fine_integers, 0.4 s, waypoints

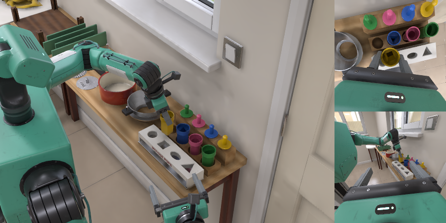R 381 -262 288, 16 98 -7, 98 -15 9, 110. L 548 147 150, 32 -5 -95, -17 -98 0, 50. Camera 18 -1002 1238, 32 69 -64, 91 -42 0
38108,-26151,28826,-13410,-12531,-13526,11000,54818,14686,14995,30610,-2685,5135,5013

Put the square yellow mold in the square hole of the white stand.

38116,-26088,28850,-13409,-12538,-13527,11000,51800,11016,14395,29974,-5154,5004,4772
